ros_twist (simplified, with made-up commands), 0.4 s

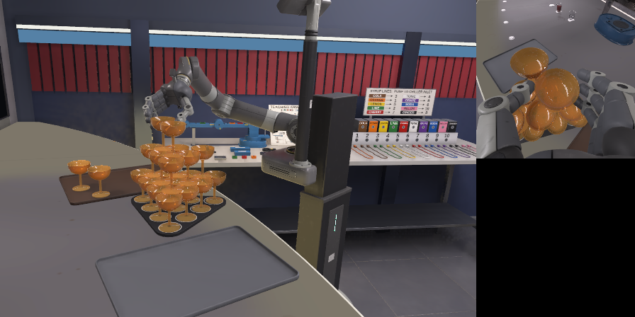R 137 682 323, -44 70 -57, 85 53 1, 83, tips 0 -52 176, 30 48 178, 0 54 178, -30 47 178. Base. Camera -957 1402 575, 68 -67 -29, -69 -72 3

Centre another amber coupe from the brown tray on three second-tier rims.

twist: {linear: {x: 0.025, y: -0.031, z: 0.013}, angular: {x: 0.00, y: 0.00, z: 0.00}}
gripper: {position: 0.096}
thumb: {thumb_x: 0.000, thumb_y: -0.016, thumb_z: 0.000}
index: {index_x: 0.000, index_y: 0.021, index_z: 0.000}
middle: {middle_x: 0.000, middle_y: 0.005, middle_z: 0.000}
ring: {ring_x: 0.000, ring_y: 0.021, ring_z: 0.000}
cmd_vel: {linear: {x: 0.000, y: 0.000}, angular: {z: 0.000}}
